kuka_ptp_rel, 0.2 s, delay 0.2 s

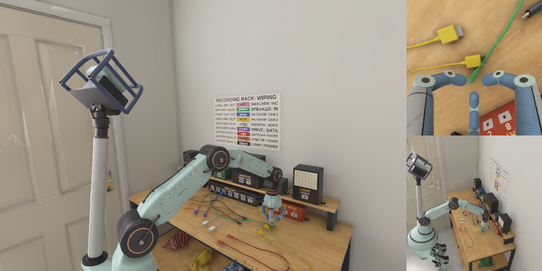R joints 18 43 66 3 60 -39, 581 -196 31, 2 -1 -100, 94 33 1, 30, tips 0 -23 133, 20 11 133, -20 11 133. Torso joints 233. Base. Camera -331 -605 628, 72 68 -15, 68 -73 -5

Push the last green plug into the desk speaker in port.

PTP_REL {A1 0.01, A2 0.85, A3 0.15, A4 0.06, A5 -0.94, A6 -0.21}
GRIP(31.0)
